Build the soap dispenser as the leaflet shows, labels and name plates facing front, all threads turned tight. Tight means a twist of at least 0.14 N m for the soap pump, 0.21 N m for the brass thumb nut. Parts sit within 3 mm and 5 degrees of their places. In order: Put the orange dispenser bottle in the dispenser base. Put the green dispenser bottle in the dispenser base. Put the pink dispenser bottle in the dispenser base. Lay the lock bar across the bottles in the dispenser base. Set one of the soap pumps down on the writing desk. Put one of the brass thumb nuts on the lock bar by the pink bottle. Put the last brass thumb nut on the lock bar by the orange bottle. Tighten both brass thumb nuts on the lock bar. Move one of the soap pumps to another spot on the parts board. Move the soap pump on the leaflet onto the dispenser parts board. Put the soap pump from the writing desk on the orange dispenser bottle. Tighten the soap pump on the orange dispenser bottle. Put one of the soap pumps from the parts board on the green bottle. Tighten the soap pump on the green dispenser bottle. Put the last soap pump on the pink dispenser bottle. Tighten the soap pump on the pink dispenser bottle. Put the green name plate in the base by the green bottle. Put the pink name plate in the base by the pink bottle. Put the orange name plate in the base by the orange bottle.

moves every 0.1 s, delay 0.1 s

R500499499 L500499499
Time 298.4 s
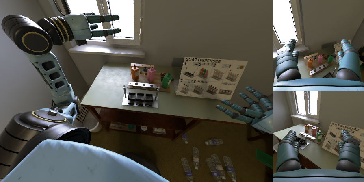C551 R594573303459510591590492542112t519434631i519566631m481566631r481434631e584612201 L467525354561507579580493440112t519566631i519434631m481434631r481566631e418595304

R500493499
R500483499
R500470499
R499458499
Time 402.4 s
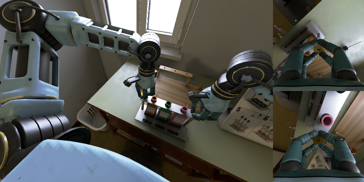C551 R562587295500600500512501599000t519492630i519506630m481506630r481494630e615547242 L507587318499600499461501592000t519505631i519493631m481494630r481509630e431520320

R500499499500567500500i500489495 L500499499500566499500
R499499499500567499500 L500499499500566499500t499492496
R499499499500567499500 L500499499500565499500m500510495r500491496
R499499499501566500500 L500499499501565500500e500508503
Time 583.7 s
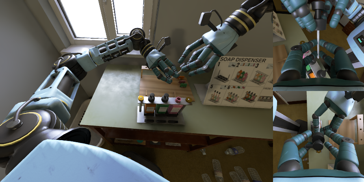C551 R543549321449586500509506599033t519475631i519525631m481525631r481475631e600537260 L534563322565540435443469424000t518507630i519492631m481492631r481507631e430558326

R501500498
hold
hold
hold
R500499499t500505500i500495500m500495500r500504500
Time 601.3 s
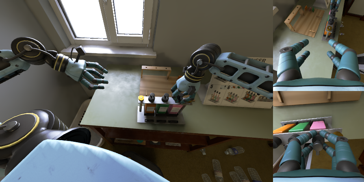C551 R551593318499600500598501478006t519489630i519511630m481511631r481487630e601539260 L461570326575564517523499403049t518533631i519468631m481467631r481533631e380544251

R501499499500564500500e500493498
R501499499500564500500
R500500499500564500500
R500499499500564500500
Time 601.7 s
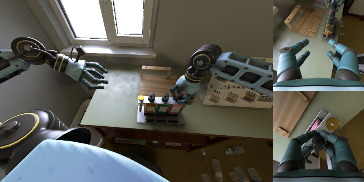C551 R551593318499600501553501415005t519489630i519511630m481511631r481487630e601537259 L461569326575564517523499403049t518533631i519468631m481467631r481533631e380544251

R500499499500564500500
R501499499500564500500e497491500
R501499500500564500500
R501500500500564500500
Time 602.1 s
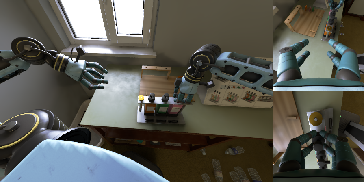C551 R551593318500600501476501403005t519489630i519511630m481511631r481487630e601535259 L461569326575564517523499403049t518533631i519468631m481467631r481533631e380543251

R500499500500564500500
R500499499500564500500
R500499500500564500500
R501499500500564500500
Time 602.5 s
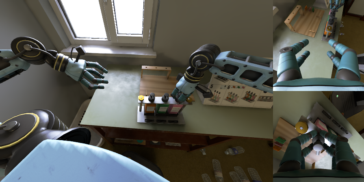C551 R551593318501600501414501449005t519489630i519511630m481511630r481488630e600533259 L461569326575564517523499403049t518533631i519468631m481467631r481533631e380544252

R501499500500564500500
R501499499500564500500e495489500
R501499499500561500500
R501499499500542500500
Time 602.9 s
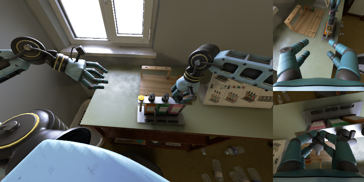C551 R551593318501600500403501526005t519489630i519511630m481511630r481488630e599530259 L461569326575564517523499403049t518533631i519468631m481467631r481533631e380544252

R501499499500521500500
hold
Rt499509496i501485493m501483492r501518492
Rt499507497i501488494m501486494r501515493
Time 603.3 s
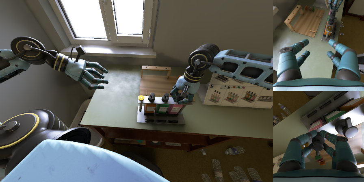C551 R551593318501600499414501552006t519489630i519511630m481511631r481487630e598528259 L461569326575564517523499403049t518533631i519468631m481467631r481533631e380544251

Rt499505498i501491496m501489495r501511495
R500498499t500502500i500497499m500496499r500504499
R500494499500501500500t500499500i500501500m500501500r500499500
R500484499500505500500t500498500i500502500m500503500r500498500
R500473499500508500500t500496499i500504499m500504499r500496499
R500467499501507500500t500493500i500507500m500508500r500493500
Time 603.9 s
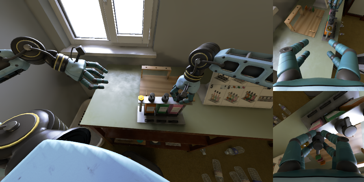C551 R551592318501600499415501553012t519486631i519514631m481514631r481485631e598527258 L461569326575564517523499403049t518533631i519468631m481467631r481533631e380543251

R500470498500500500500m500507500r500494500
R501480499500479500500i500505501
R501489499500457500500
R501497499500443500500
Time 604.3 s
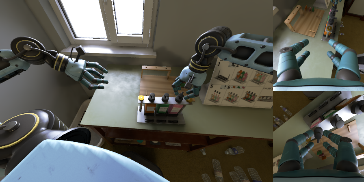C551 R551581318501600500414501551024t519480631i519520631m481521631r481479631e597524257 L461569326575564517523499403049t518533631i519468631m481467631r481533631e380544251

R500499499500438500500i500501500
R500500498500438499500
R500500498500437500500
R500500498500437500500t500499500
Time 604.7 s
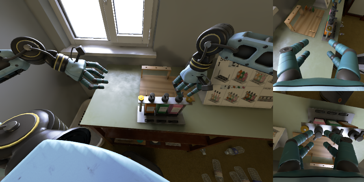C551 R551580318501600500402501481026t519479631i519521631m481521631r481478631e598527258 L461569326575564517523499403049t518533631i519468631m481467631r481533631e380544251

R501500499500437500500
R501500499501437500500
R501499499501437500500
R500499498500438500500e502505500
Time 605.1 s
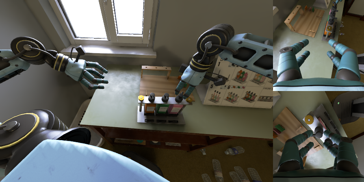C551 R551580318500600501444501417027t519478631i519521631m481521631r481478631e599530258 L461569326575564517523499403049t518533631i519468631m481467631r481533631e380544251

R500499499500438500500
R500500499500437500500
R501500499500437500500
R501500498500437500500
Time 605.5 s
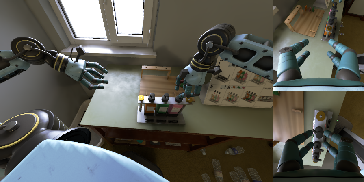C551 R551580318499600501519501402027t519478631i519521631m481521631r481478631e600532259 L461569326575564517523499403049t518533631i519468631m481467631r481533631e380544251

R501501498501441500500
R500509498501459500500
R500519499
R500530499500494500500
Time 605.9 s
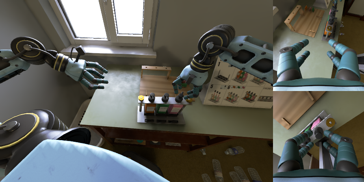C551 R551581318499600501578501438027t519478631i519521631m481521631r481478631e601536259 L461569326575564517523499403049t518533631i519468631m481467631r481533631e380544251

R501534499
R501525498
R501512498
R500503498
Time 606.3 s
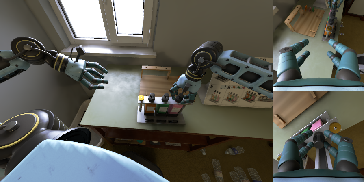C551 R551592318499600500581501442027t519478631i519521631m481521631r481478631e601540259 L461569326575564517523499403049t518533631i519468631m481467631r481533631e380543251

R500500499
hold
Rt500504500i500495500m500495500r500504500
hold
Rt500504500r500504500
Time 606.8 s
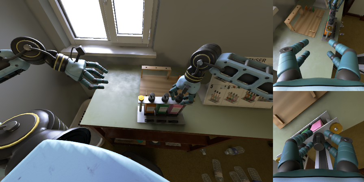C551 R551593318499600500581501442025t519479631i519521631m481521631r481479631e602541259 L461569326575564517523499403049t518533631i519468631m481467631r481533631e380544251

Rt500504500i500495500m500495500r500504500
Rt500504500i500495500m500495500r500504500
Rt500504500m500495500r500504500
Rt500504500i500495500m500499500r500504500
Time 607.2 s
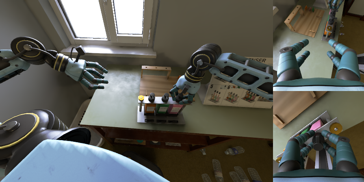C551 R551593318499600501581501442014t519484631i519515631m481515631r481484631e602541259 L461569326575564517523499403049t518533631i519468631m481467631r481533631e380544251

Rt500504500i500495500r500499500
Rt500502499i500495498m500494498r500505498
Rt499507497i500488494m500484494r500513495
R500500499500504500500t499509496i500485492m500481492r500517493
R500500499500523500500m500484493e500495499
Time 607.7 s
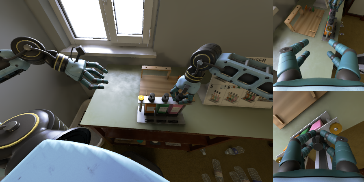C551 R551593318499600500581501442008t519487631i519511631m481513631r481485631e601541259 L461569326575564517523499403049t518533631i519468631m481467631r481533631e380544251

R500499499500545500500i500487494
R500499499500560500500r500515494
R501499499500565500500t500508496i500485493m500482492r500517493
R501499499501566500500t500510495i500483491m500480490r500519491
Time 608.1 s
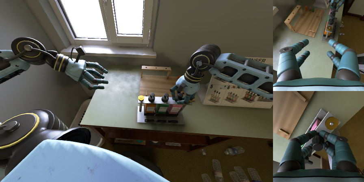C551 R551593318499600501549501413005t519489630i519510630m481512631r481486631e601539259 L461570326575564517523499403049t518533631i519468631m481467631r481533631e380544251

R501499499501566500500t500511495i500481491m500478489r500521490
R501499500500567500500i500481490
R501499500500567500500e497491500
R501499500500567500500
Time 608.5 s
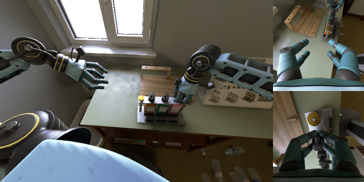C551 R551594318500600501469501405002t519491629i519509630m481512631r481487630e601538259 L461570326575564517523499403049t518533631i519468631m481467631r481533631e380544252

R501499500500563500500
R501499500500544500500
hold
hold
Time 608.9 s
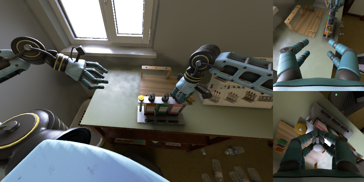C551 R551593318501600501413501451001t519491629i519509630m481512631r481487630e601535259 L461569326575564517523499403049t518533631i519468631m481467631r481533631e380544252

hold
hold
R501500500500506500500
R501500500500512500500
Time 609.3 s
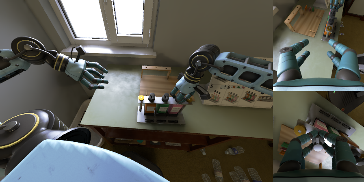C551 R551593318501600501410501456001t519491629i519509630m481512631r481487630e601535259 L461569326575564517523499403049t518533631i519468631m481467631r481533631e380544252

R501500500500517499500
R501500500500518499500
R501500500500518500500
R501500500500517500500
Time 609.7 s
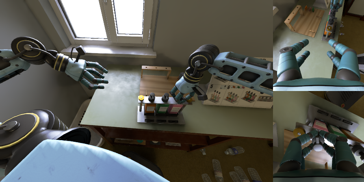C551 R551593318501600501404501472001t519491629i519509630m481512631r481487630e600535260 L461569326575564517523499403049t518533631i519468631m481467631r481533631e380544252

R501500500500517500500
R501500500500517500500
R502500499500518500500
R502500499500518500500
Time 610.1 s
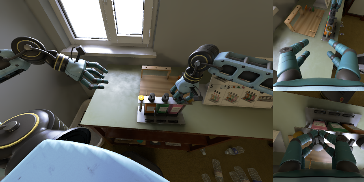C551 R551593318501600500400501493001t520491629i519509629m481512631r481487630e600534260 L461569326575564517523499403049t518533631i519468631m481467631r481533631e380544252

R502500499500518500500
R501499499500517500500
R501499499500512500500
hold
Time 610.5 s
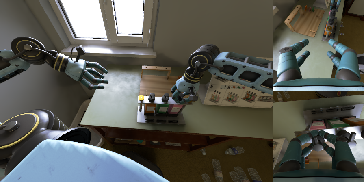C551 R551593318501600500401501514001t520491629i519508629m481512631r481488630e600534259 L461569326575564517523499403049t518533631i519468631m481467631r481533631e380543252

hold
hold
R501500499500506500500
R501500499500511500500
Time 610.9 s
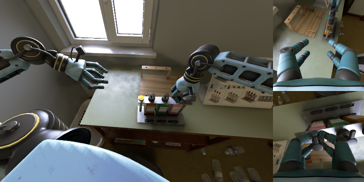C551 R551593318501600500402501519001t520491629i519508629m481511631r481488630e600534259 L461569326575564517523499403049t518533631i519468631m481467631r481533631e380544251

R501500499500511500500
hold
hold
hold
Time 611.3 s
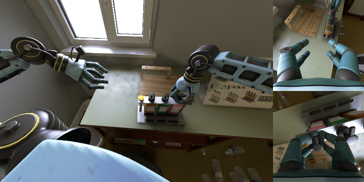C551 R551594318501600500404501529001t520491629i519508629m481511631r481489630e600533259 L461569326575564517523499403049t518533631i519468631m481467631r481533631e380544251

R500499499500498500500i500484492m500480490r500518491
R500499499500495500500t499504498i500490495m500486493r500512494
R500500499500495500500t499495501i500503500m500500498r500500499
R501500499500494500500t499488502i500512502m500509501r500491501
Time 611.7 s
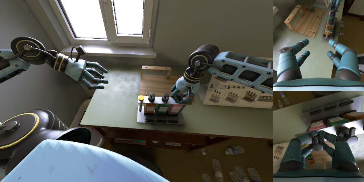C551 R551594318501600500403501525002t519490629i519508629m481511630r481488630e600533259 L461569326575564517523499403049t518533631i519468631m481467631r481533631e380544251

R501500499500485500500t499488502i500514502m500510501r500491501
R501499499500476500500t499489502i500514502m500510501r500490501
R500499499500479500500t500495501i500507501m500505501r500495501
Rt500499500i500502500m500502500r500498500
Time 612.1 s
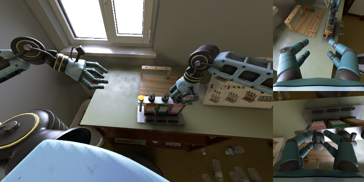C551 R551594318501600500400501505028t518477631i519522631m481521631r481478631e600534259 L461569326575564517523499403049t518533631i519468631m481467631r481533631e380544251

Rt500501500i500499500r500501500
Rm500499500r500501500
Rt500501500
R501498498
R501489498
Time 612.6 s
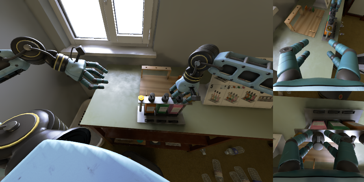C551 R551593318501600500400501500028t518478631i519522631m481522631r481478631e600534259 L461569326575564517523499403049t518533631i519468631m481467631r481533631e380544251

R501477499
R500464499
R500457499
R500460499
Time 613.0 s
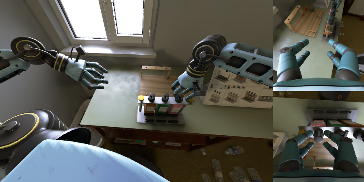C551 R551585318501600500400501500027t518478631i519522631m481521631r481478631e600532259 L461569326575564517523499403049t518533631i519468631m481467631r481533631e380544251

R500469498
R500482498
R501491499
hold
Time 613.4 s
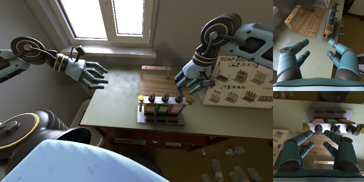C551 R551575318501600500400501500027t518478631i519522631m481521631r481478631e598527258 L461569326575564517523499403049t518533631i519468631m481467631r481533631e380544251

hold
R500500498
B500499501
B499494507
B498484519
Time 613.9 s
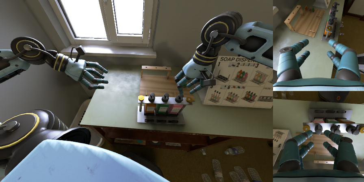C551 R551574318501600500400501500027t518478631i519522631m481521631r481478631e598527258 L461569326575564517523499403049t518533631i519468631m481467631r481533631e380544251

B497471532
B497460545
B496451555
B496443564
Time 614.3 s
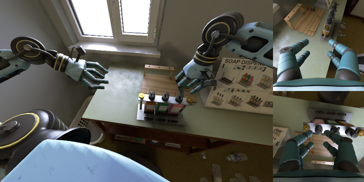C551 R552574317501600500400501500027t518478631i519522631m481521631r481478631e600527257 L461569325575564517523499403049t518533631i519468631m481467631r481533631e381543251

B496438570
B496436573
B496436573
B497437571
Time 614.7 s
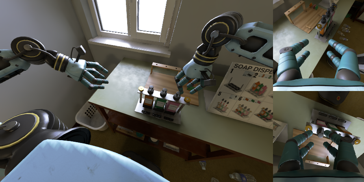C551 R551574318501600500400501500027t518478631i519522631m481521631r481478631e598527258 L461569326575564517523499403049t518533631i519468631m481467631r481533631e381543252

B497441566
B496448558
B496457548
B497468537
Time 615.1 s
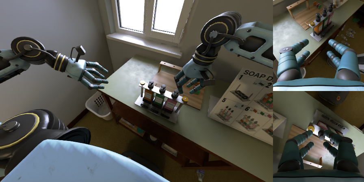C551 R551574318501600500400501500027t518478631i519522631m481521631r481478631e597527259 L461569326575564517523499403049t518533631i519468631m481467631r481533631e380544252

B498479524
B499491511
hold
hold
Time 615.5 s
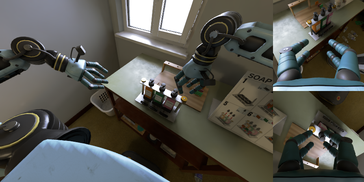C551 R551574318501600500400501500027t518478631i519522631m481521631r481478631e597527259 L461569326575564517523499403049t518533631i519468631m481467631r481533631e379544252

hold
hold
hold
hold
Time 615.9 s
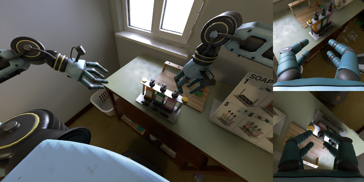C551 R551574318501600500400501500027t518478631i519522631m481521631r481478631e598527258 L461569326575564517523499403049t518533631i519468631m481467631r481533631e381544251

hold
R506500502498492499500t500496500i500504500m500505500r500496500
R513499506495483498500t500485500i500515500m500516500r500485500
R522499511492472497500i500515500r500485500
